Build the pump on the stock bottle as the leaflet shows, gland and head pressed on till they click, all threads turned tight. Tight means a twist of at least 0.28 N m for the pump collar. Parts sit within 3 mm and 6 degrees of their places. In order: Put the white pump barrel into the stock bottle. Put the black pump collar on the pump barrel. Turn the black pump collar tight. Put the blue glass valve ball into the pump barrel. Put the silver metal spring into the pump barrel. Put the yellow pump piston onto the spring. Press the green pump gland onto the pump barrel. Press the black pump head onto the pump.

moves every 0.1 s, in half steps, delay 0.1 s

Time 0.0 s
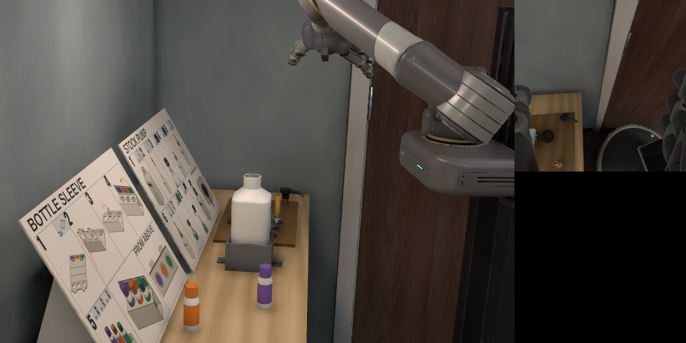C515 R544533653520553582598497479153t500408676i530590678m500590678r470590678e592539530

hold
Ri500503499r500503499
Ri500513494r500513494
Ri500520490r500520490
Ri500528483r500528483
Ri500522485r500522485
Ri500512491r500512491
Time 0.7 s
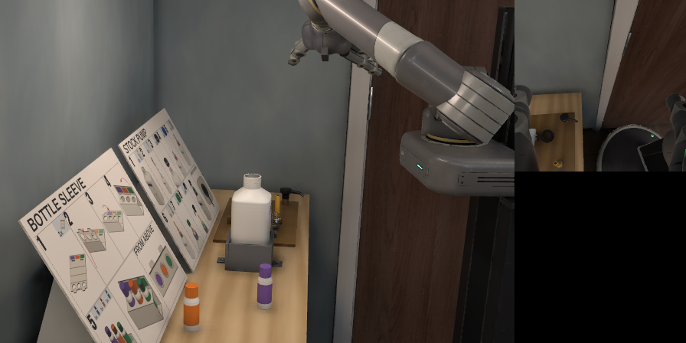C515 R544533653520553582598497479153t500407676i530615665m500590678r470615665e592539530

Ri500506495r500506495
Ri500503497r500503497
Rt500501500m500499500
R495506502t500509500m500491500
R486514507498500499500t500512500m500488500
R474522512496500500500t500511499m500489499
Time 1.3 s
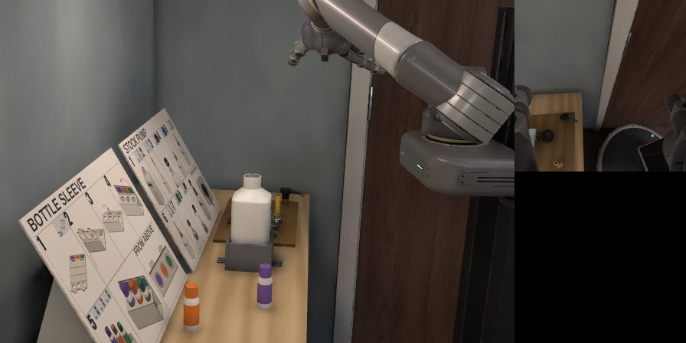C515 R544534653520553582598497479153t500410676i530621660m500587679r470621660e591539530

R466530517492502498500t500509499m500490499
R455542521484502497500t500507500m500489500
R444552525475502497500t500507500m500488500
R439556531468502498500t500507500m500488500
R437558532463504498500t500507500m500488500
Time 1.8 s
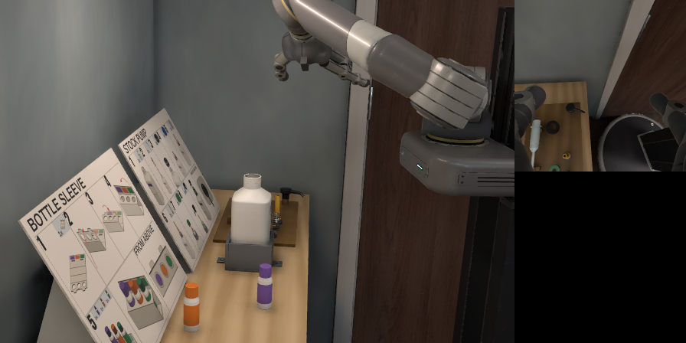C515 R533544658523562575597492477120t500425676i530621660m500568678r470621660e578532535

R435560531463504498500t500508500m500488500
R435562531463502498500t500508499m500488500
R437562532462500500500t500509500m500488500
R437562532461500499500t500509500m500488500
R437564530462502500500t500510500m500488500
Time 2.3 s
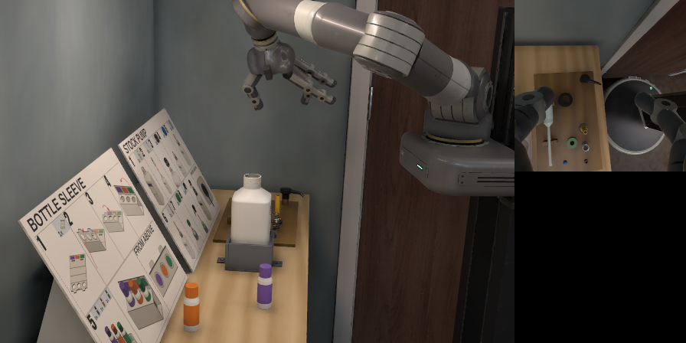C515 R516562666527583548596481478091t500435676i530621660m500550678r470621660e555514554

R439566531462502502500t500510500m500488500
R443568529462500502500t500510500m500488500
R444570529462500502500t500509500m500488500
R448574527463502505500t500511500m500494500
R453578525463502505500t500512500m500495500
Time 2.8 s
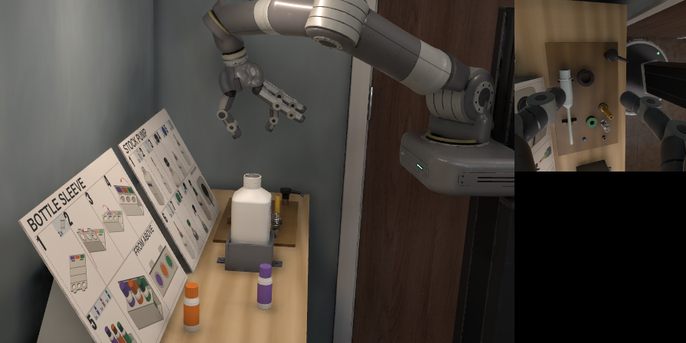C515 R499581674529594515595473485060t500449676i530621660m500532678r470621660e535507583

R462582520464500506500t500512500m500496500
R471586515469502505500t500512500
R482582509478502505500t500513500
R494572504488500503500t500503499m500495499
R503552499495500502500t500512496i500501499m500481493r500501499
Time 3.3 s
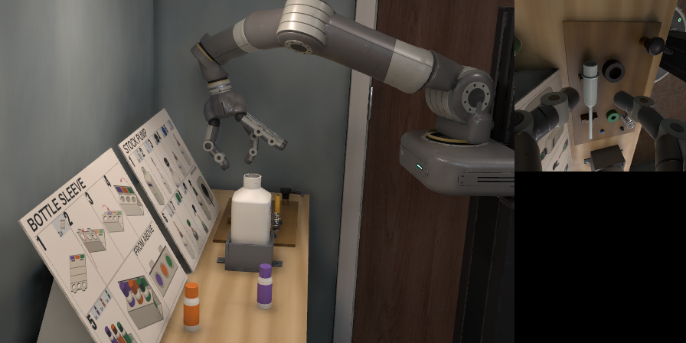C515 R490604678527595486595472491038t500465676i530621660m500526678r470621660e524513608

R503534497t500503499i500503497m500498499r500503497
R503520497t500512497i500501499m500489496r500501499
R503508499t500500502i500505496m500511504r500505496
hold
Rt500497502
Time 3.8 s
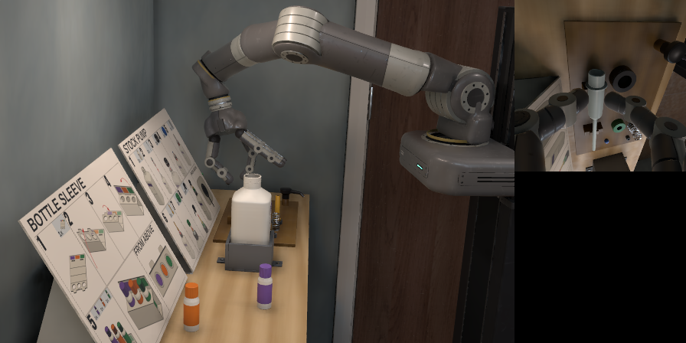C515 R490612678526595484596472492017t500475674i530620661m500515675r470620661e522517609

hold
R503510499
R505526498
R506542496
R509552495
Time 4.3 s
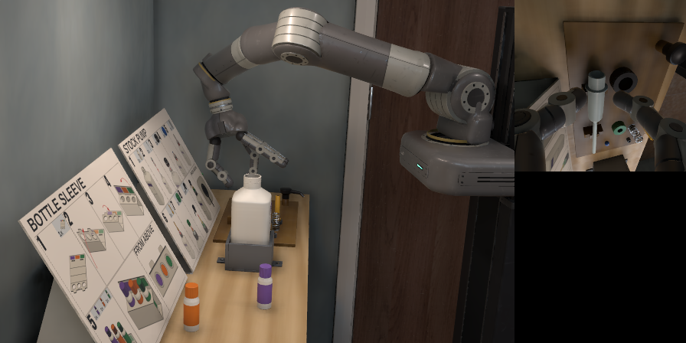C515 R491615678526595484596472492030t500472676i530625657m500525678r470625657e522518609

R509548495
R506534496
R503518497
hold
R500500500
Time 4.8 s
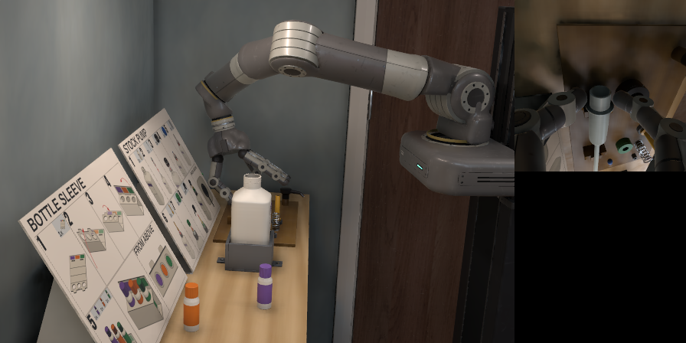C515 R492626677526595484596472492030t500472676i530625657m500525678r470625657e520524608

hold
Rt500501500m500499500
Rt500505500m500495500
hold
Rt500505500m500495500
Rt500505500m500494500
Rt500506498i500498501m500489496r500498502
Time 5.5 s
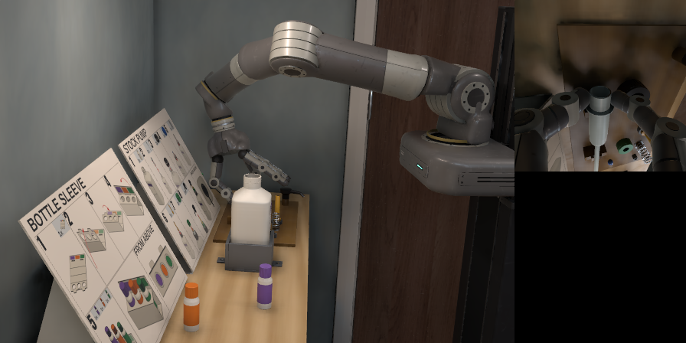C515 R492626677526595484596472492022t500476676i530625657m500522679r470625657e520524608

Rt500516493i500495504m500473487r500495504
R500490500t500526487i500493506m500460477r500493506
R500474500t500528487i500492506m500459477r500493506
R501454498499498502500t500528487i500492506m500459477r500492506
R502436496497494501500i500492506r500492506e512460497
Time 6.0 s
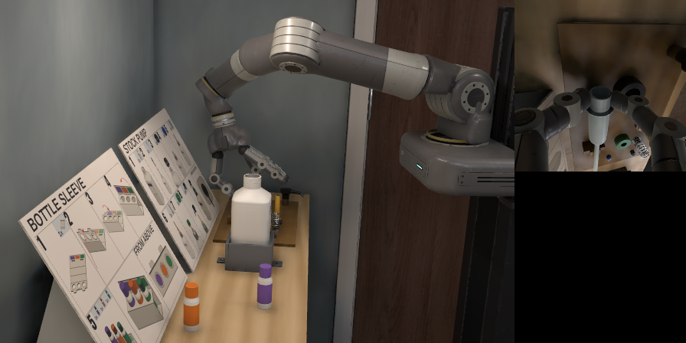C515 R492622676526595484596472492018t500478675i530616664m500519677r470618663e521522608

R500416491490484502500i500492505r500492506e518442508
R501400483480472506500i500492505r500492505e527418523
R503392475469458510500i500492505
R504392469460446515500i500492505r500497502
R503392464453438520500i500492505r500495503
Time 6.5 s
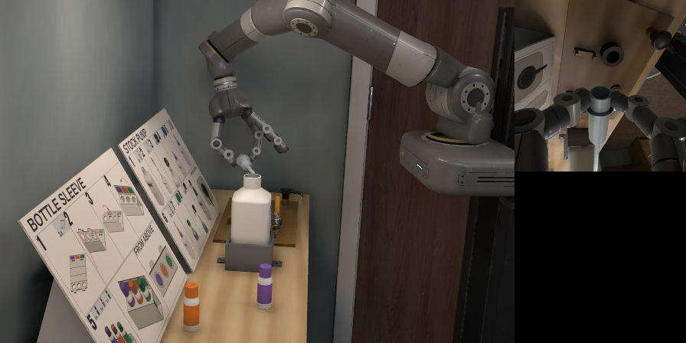C515 R493596671525593474596481522018t500478675i530605671m500519677r470605671e528503611

R505394460451436526500i500493503
R505396456451438530500r500498501
R503398451451440535500i500497501r500499500
R504400449452440537500
R506400445452442542500i500498501r500498501
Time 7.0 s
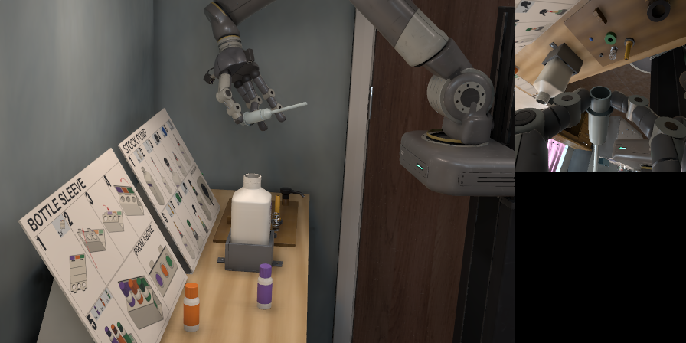C515 R494567659522583449564527572018t500479675i530596675m500519677r470602673e544479628

R505402443452446546500r500496502
R506404439453448549500
R507406437454450551500
R506408435454454556500
R506412430455458559500r500498501
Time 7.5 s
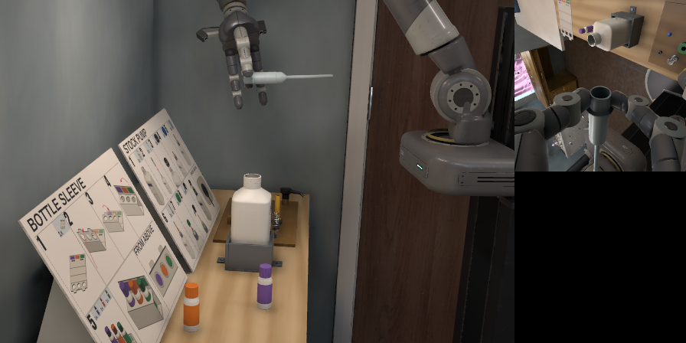C515 R495540642518567428501574568018t500479675i530595676m500519677r470598675e560467638

R507414428456460561500
R507416424457464564500
R508420420458466567500
R508428416460470567500
R509436409459476569500
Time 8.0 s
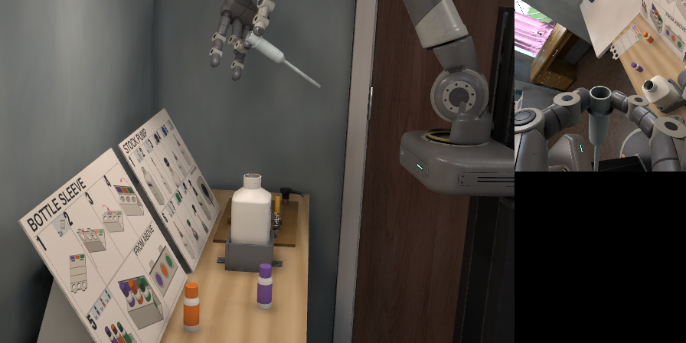C515 R497517620513545411435571526018t500479675i530595676m500519677r470597676e573460640

R509454405461480570500
R510480403466484568500
R507522413470488561500
R505564432473494554500
R502588457480498544500
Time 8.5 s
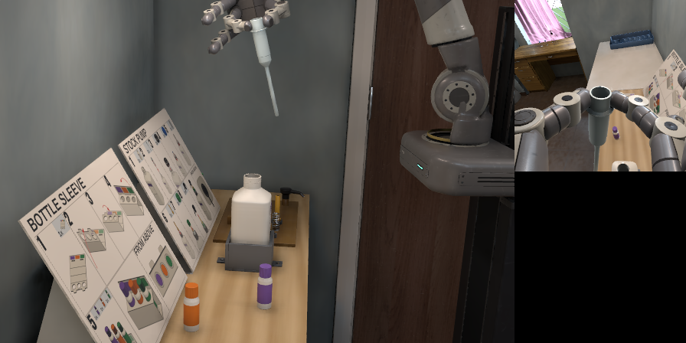C515 R499513595508521403402520497018t500479675i530595676m500519677r470597676e580456636

R502596477487498529500e455520506
R502584490493500515500
R500562496
R502534501502500501500
R502514501502500501500
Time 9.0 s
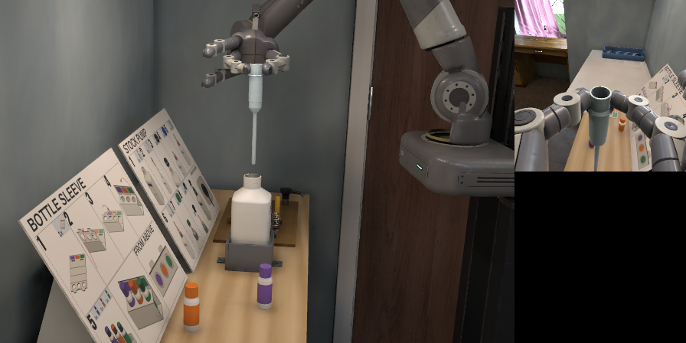C515 R500533590505513401400500495018t500479675i530595676m500519677r470597676e570461638

hold
hold
R500502500
R500514500502500501500
R498530499504500502500
R497550501
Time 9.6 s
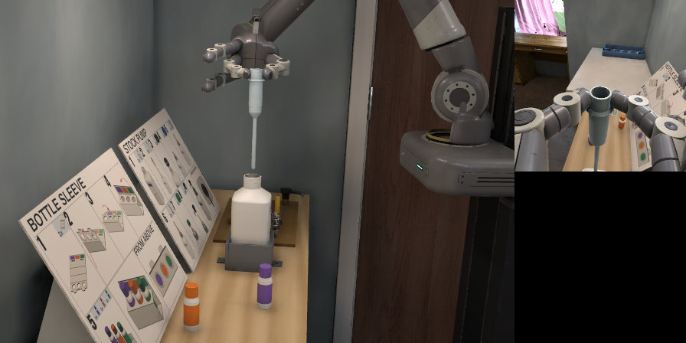C515 R500536590505514401400500495018t500479675i530595676m500519677r470597676e569462638

R499568502
R500586500
R500592500
R500582500
R500566500
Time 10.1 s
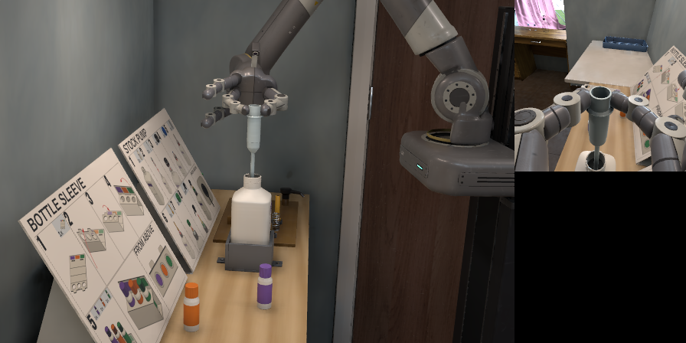C515 R499556590505515401400500495018t500479675i530595676m500519677r470597676e557470642

R502552501
R500546500
R500550500e470526499
R500558500
R500558500
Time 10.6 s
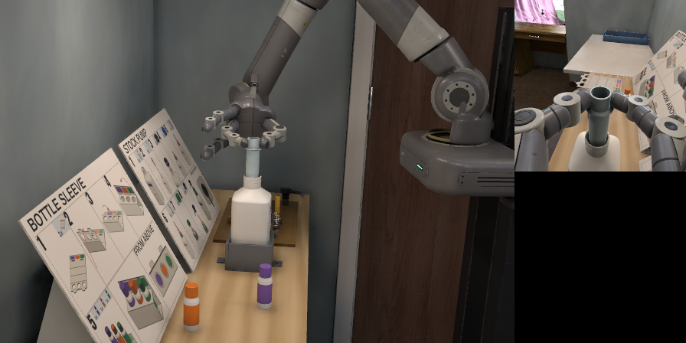C515 R499572590505515401400499495018t500479675i530595676m500519677r470597676e547478644

R501552503
R502538501
R501524498
R498512499
hold
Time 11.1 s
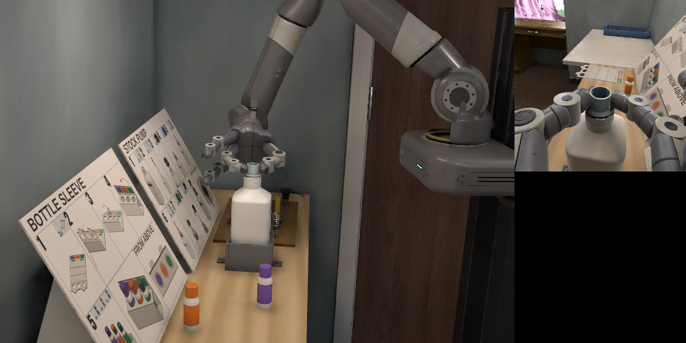C515 R500584590505515401400500495018t500479675i530595676m500519677r470597676e540486646

hold
hold
Rt500514495m500477491
R502500501501500498500t500499500m500499500
Rt500498500m500501500
R500498500500500500500t500497500m500502500
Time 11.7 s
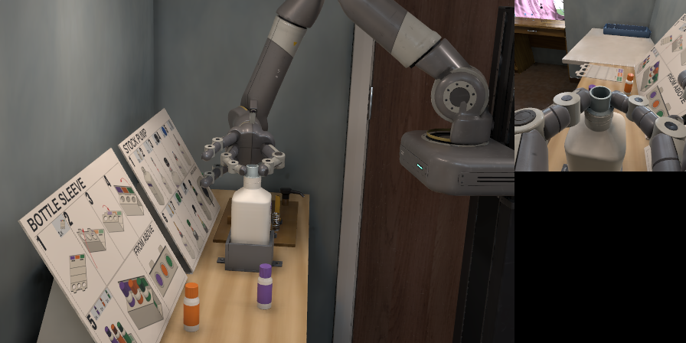C515 R499584590505516401400500495019t500478675i530595676m500520678r470597676e540486646

R499486511t500497499m500503499
R499474526t500492500i500509496m500508500r500508496
R499462546505500498500t500485500i500517491m500515500r500516491
R500460566513502495500t500488500i500517490r500521487
R504474592533506487500t500492500i500516489m500508500r500518487
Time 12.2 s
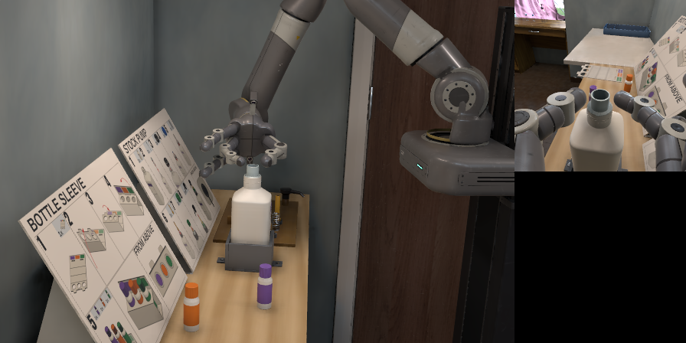C515 R499579596505517402400501495037t500469675i530603673m500529678r470604672e544483648

R508492612551508480500i500514489r500510492
R508508616564512477500i500511491r500507494e550448455
R508522616568516477500i500507494r500505496
R509532614569520479500i500504497
R510540612570524482500
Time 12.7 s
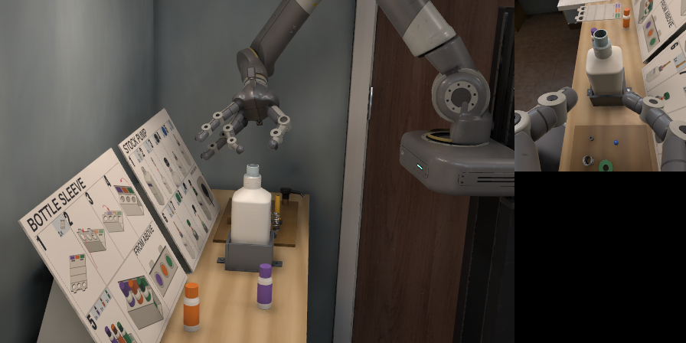C515 R501579626502560420402519511052t500462675i530622658m500537678r470623658e557469640

R509548608570528486500
R507556603571528489500r500501499
R509566599570530491500
R508574592568530496500
R507580576555524499500e469522444
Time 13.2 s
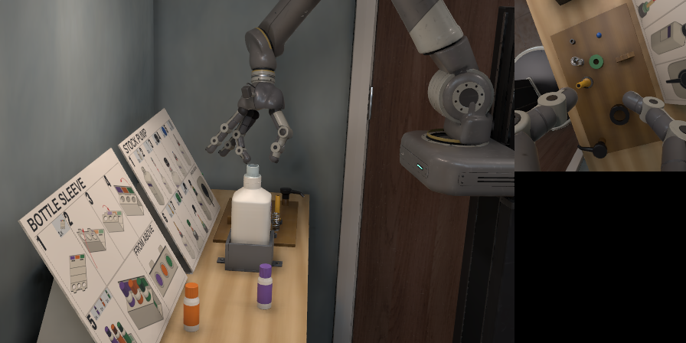C515 R505594657499596471414514548052t500461675i530625657m500537678r470623658e562464628

R504580557541518501500e453534458
R502568534523510502500e457530478
R501548512
R502526501
hold
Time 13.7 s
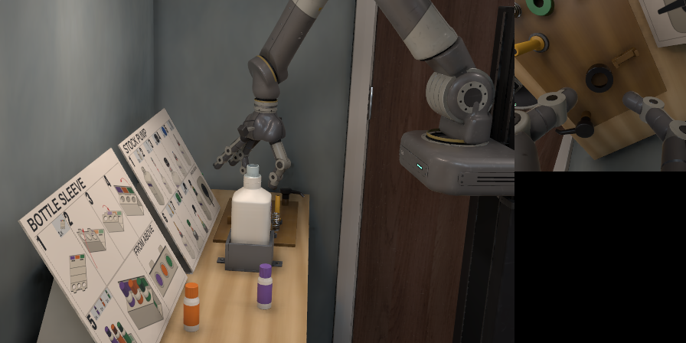C515 R506613671498600501422497562052t500461675i530625657m500537678r470623658e552471621

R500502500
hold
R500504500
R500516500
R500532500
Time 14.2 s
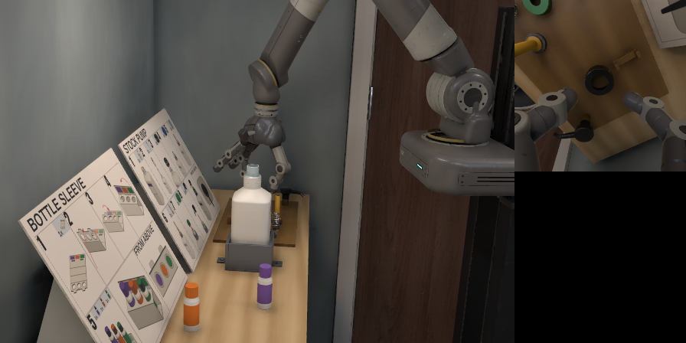C515 R506615671497600502422497562052t500461675i530625657m500537678r470623658e552472621

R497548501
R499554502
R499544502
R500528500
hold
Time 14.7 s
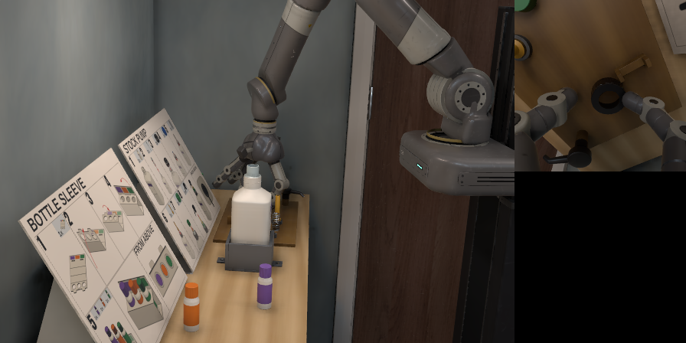C515 R505626672497600502422496562051t500461675i530625657m500536677r470623658e545478624

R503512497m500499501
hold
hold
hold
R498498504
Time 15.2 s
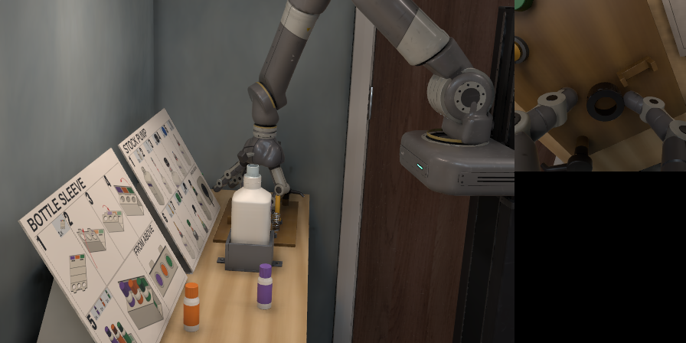C515 R505628671497600502422497562053t500461675i530625657m500538679r470623658e544479625

R498498508
R498500510
R498500510
hold
hold
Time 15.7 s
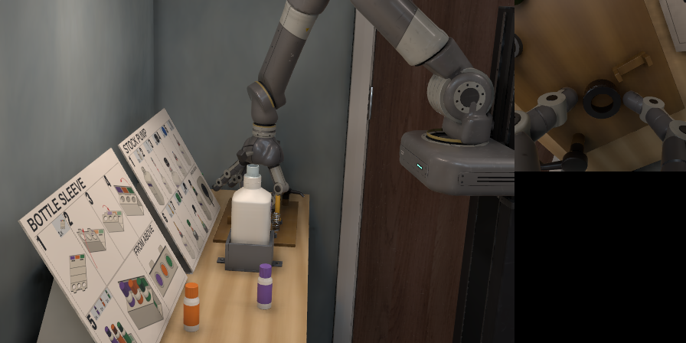C515 R505628673497600502422497562053t500461675i530625657m500537679r470623658e543479626

hold
Rt500504501m500494500
hold
Rt500504500m500494499
Rt500505500m500494500
Rt500505500m500494500
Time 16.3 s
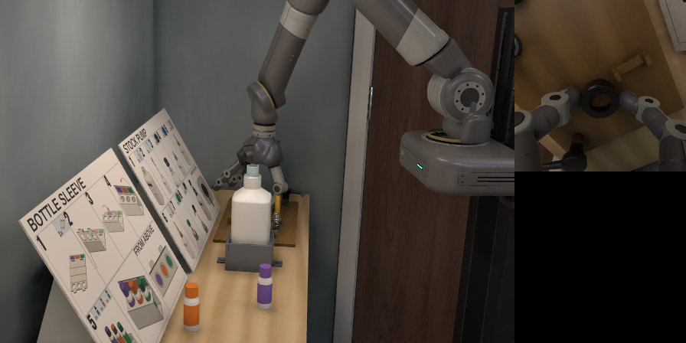C515 R505628673497600502422497562043t500465676i530625657m500531678r470623658e543479626

Rt500501500m500499500
Rt500510497i500497503m500484495r500499500
R500498500t500521493i500493506m500468487r500496503
R500484500t500530488i500493506m500457479r500493506
R501466498500498500500t500529489i500492506r500494505
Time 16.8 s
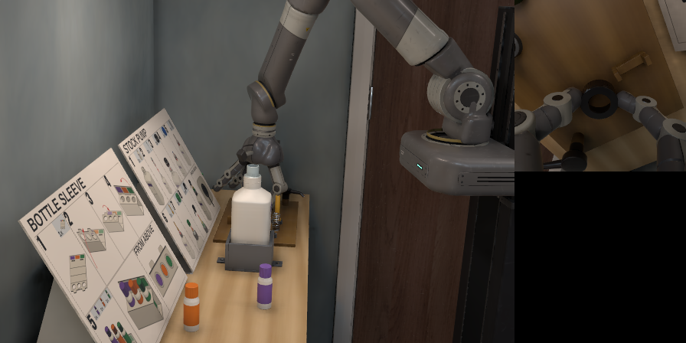C515 R505627673497600502422497562037t500468675i530620661m500528678r470617664e544479626

R500452485500490500500t500530489i500492506m500457480r500495504
R498444471501478498500t500529489i500492506r500495503
R499442455502458496500i500492505r500496503
R498444448502440496500i500492505r500497502
R496446447502426496500i500492505r500495503
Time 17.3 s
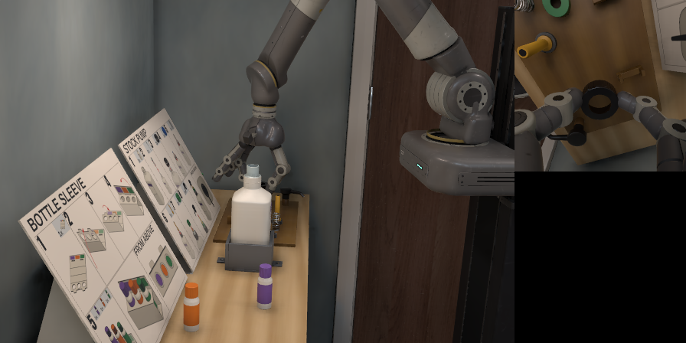C515 R505613666497600502409497541036t500469675i530608669m500528677r470610669e553470621

R497448446502418496500i500492505r500498501
R497450444500416496500r500498501
R496452443500416496500r500497502e546476497
R496452443500414496500e542478495
R497452441500414496500
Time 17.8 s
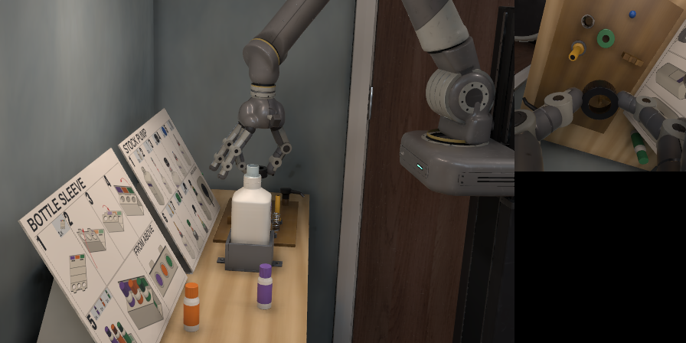C515 R504599650498600502407499462036t500469675i530600675m500528677r470605672e568461620

R497454441499416497500
R497454441499416497500r500501499
R495454440499414497500
R496456438499414497500r500500499
R496456438499416497500r500498501
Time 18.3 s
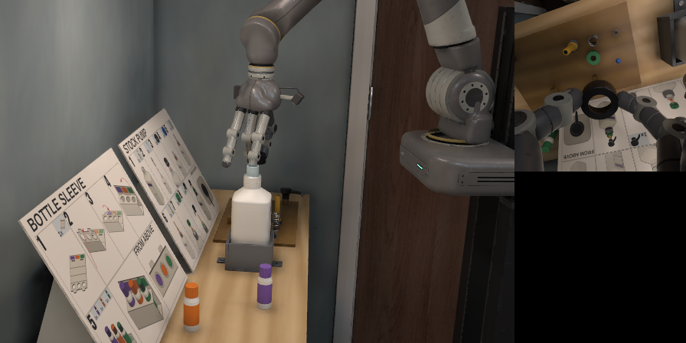C515 R502585633500600501467501406036t500469675i530600675m500528677r470604672e579456621

R496456437497416497500r500496502
R496460437497416497500r500495503
R494460438499416497500
R496460437499414497500
R497462435497414497500
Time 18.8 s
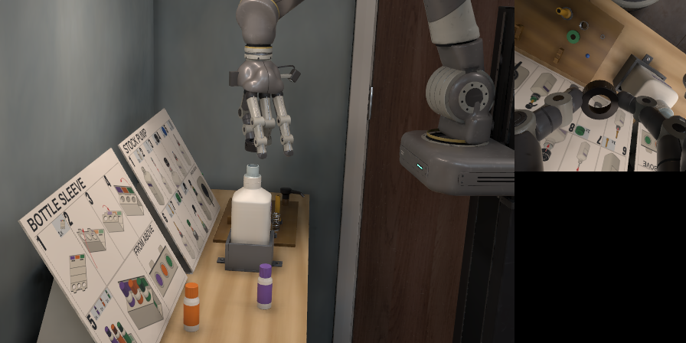C515 R501574616501600501547500412036t500469675i530600675m500528677r470599675e585454620

R496466432496416498500
R495470434496418498500
R495474434496430498500
R496482438498444499500
R497500446498460499500
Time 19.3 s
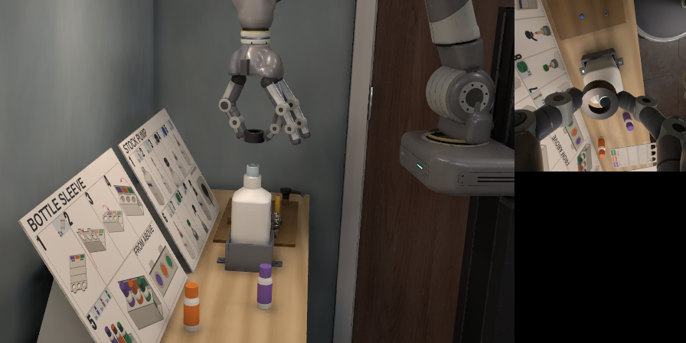C515 R500565597503600500595497468036t500469675i530600675m500528677r470598676e585454619

R498522453498476499500
R499538469498488499500
R500542487
R501532498
R499518502
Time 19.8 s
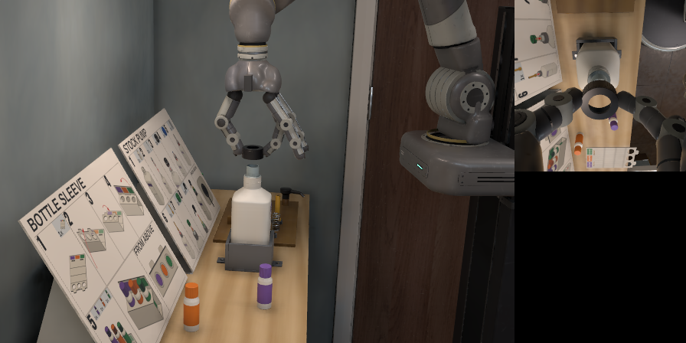C515 R500573588504600500599496485036t500469675i530600675m500528677r470598676e580456616

R499508502
R500504500
R500502500
hold
hold
R504514502
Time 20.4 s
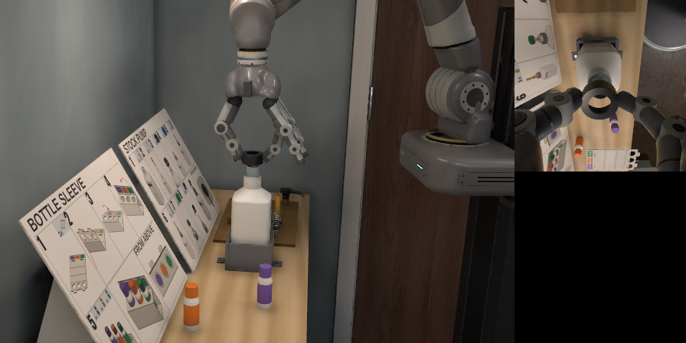C515 R499575588503600500599497485036t500469675i530600675m500528677r470598676e579456615

R503526503
R501524503
R502514501
R502508501
R500504500
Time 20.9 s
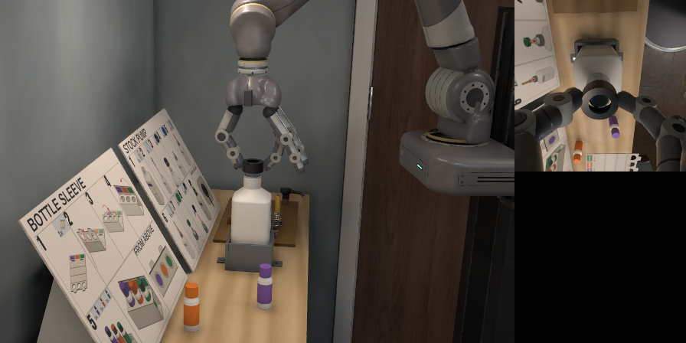C515 R500579589503600500599496484036t500469675i530600675m500528677r470598676e577457615

hold
hold
R500500500
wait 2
R501500503
hold
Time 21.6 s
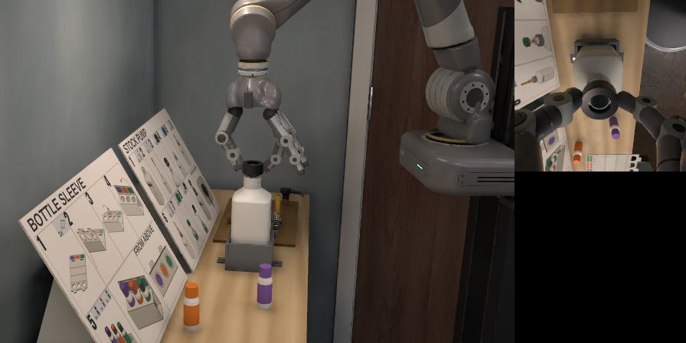C515 R500580589503600500599497485036t500469675i530600675m500528677r470598676e576457615

hold
hold
R500506500
R499508502
R499506502
hold
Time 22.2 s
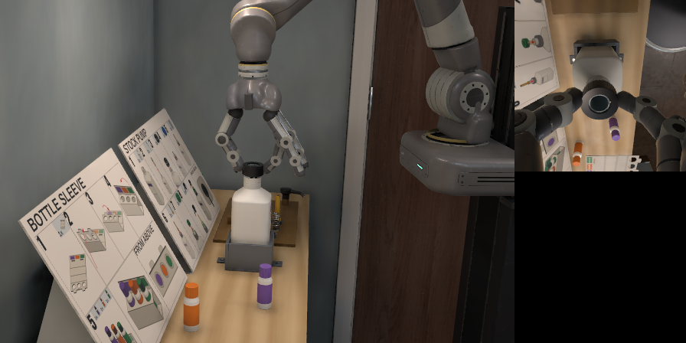C515 R500581589503600500599497485036t500469675i530600675m500528677r470598676e576457615

hold
R499500497
R500500496
R502504496
R500508500
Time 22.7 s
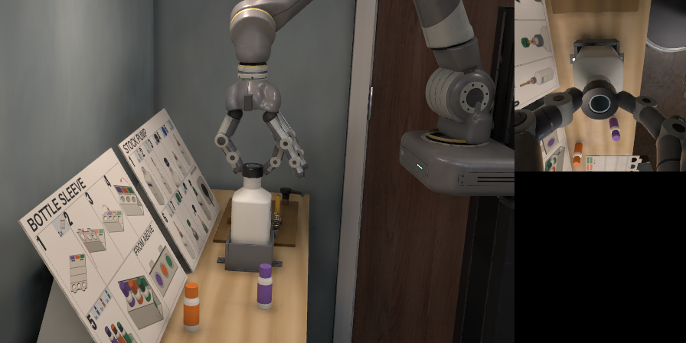C515 R500581589503600500599497485036t500469675i530600675m500528677r470598676e576458615

R500506500
hold
hold
R500504500
R500510500500504500500
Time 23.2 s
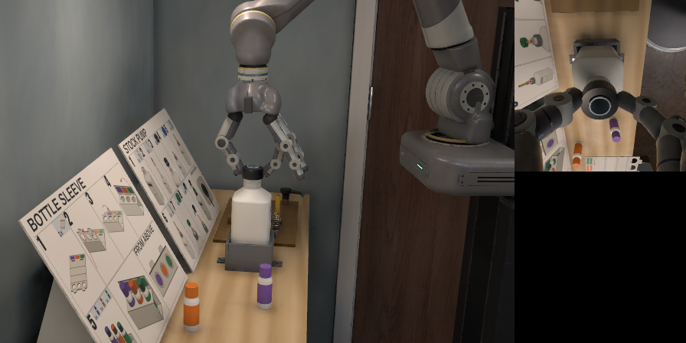C515 R500582589503600500599497485036t500469675i530600675m500528677r470598676e575458615

R502508501500528500500
R502504501500554500500
R503502499500578500500
R503502497500596500500
R502500496500600500500
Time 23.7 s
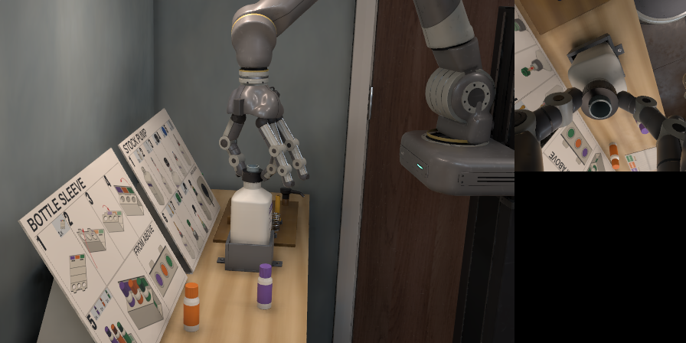C515 R500584589503600498580497440036t500469675i530600675m500528677r470598676e575458614

R502502496500600500500
R502502496500600500500
R502502496500598500500
R500502496500596500500
R499502497500594500500
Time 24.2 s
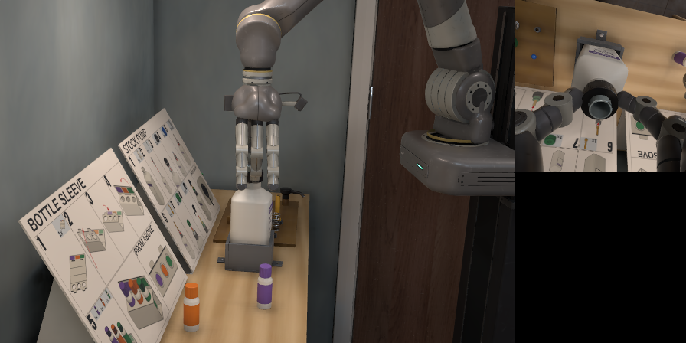C515 R501584588500600497496497400036t500469675i530600675m500528677r470598676e578457611

R499502497498594499500
R499502497498594499500
R497502497500594500500
R497502497500596500500
R497502497500596500500
